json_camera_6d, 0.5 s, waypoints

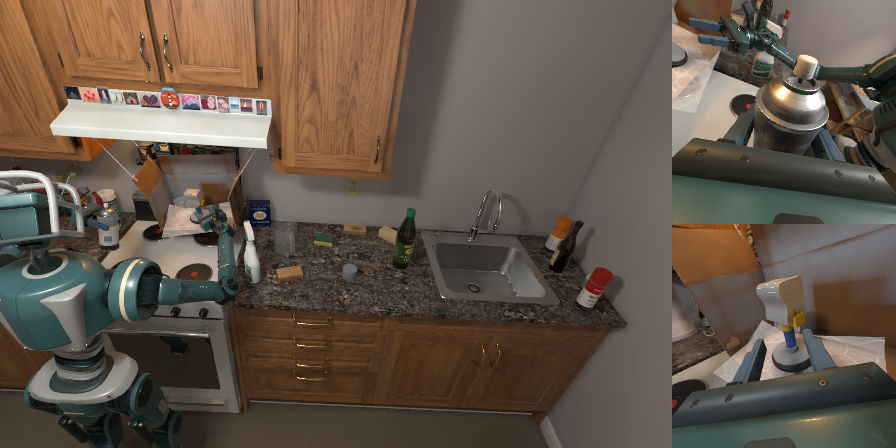R -607 -58 1642, -68 -43 60, 73 -46 50, 52. L -876 0 1403, 91 40 11, -4 36 -93, 66. Base. Camera 2058, 6 -82 -56
{"right": {"position": [-0.607, -0.058, 1.642], "rotation": [-0.060, -0.778, -0.626, 0.734, -0.459, 0.501], "gripper": 0.052}, "left": {"position": [-0.876, 0.000, 1.403], "rotation": [0.410, -0.844, -0.347, -0.041, 0.363, -0.931], "gripper": 0.066}, "base": [0.000, 0.000, 0.000]}

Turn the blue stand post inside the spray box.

{"right": {"position": [-0.628, -0.063, 1.677], "rotation": [-0.061, -0.778, -0.626, 0.739, -0.456, 0.496], "gripper": 0.048}, "left": {"position": [-0.876, -0.001, 1.402], "rotation": [0.410, -0.844, -0.346, -0.041, 0.362, -0.931], "gripper": 0.056}, "base": [0.000, 0.000, 0.000]}
